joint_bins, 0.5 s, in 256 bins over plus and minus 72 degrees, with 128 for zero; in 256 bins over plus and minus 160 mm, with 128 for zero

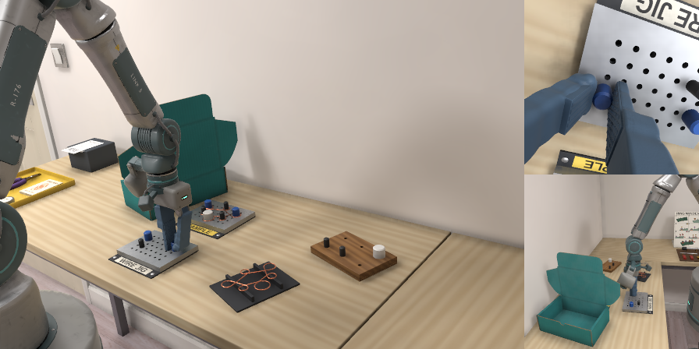R joints -20 30 124 3 26 9, 442 155 827, 0 2 -100, -14 99 2, 16. Torso joints 138. Base. Camera -92 -776 1372, 61 70 -36, 73 -68 -9

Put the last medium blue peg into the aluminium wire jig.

128 128 128 128 128 128 74 128 128 128 128
